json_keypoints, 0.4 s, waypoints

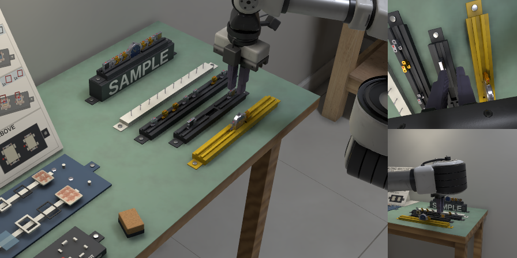R 583 -258 879, 0 -1 -100, -97 23 0, 14. Camera 227 855 1688, 29 -72 -63, -90 -42 7
{"arm": {"points": [583.2, -256.4, 999.4, 599.7, -261.6, 879.5, 566.5, -253.6, 879.4]}}

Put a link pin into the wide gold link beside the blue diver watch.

{"arm": {"points": [682.4, -328.1, 996.2, 699.2, -333.6, 876.3, 665.9, -325.6, 876.2]}}
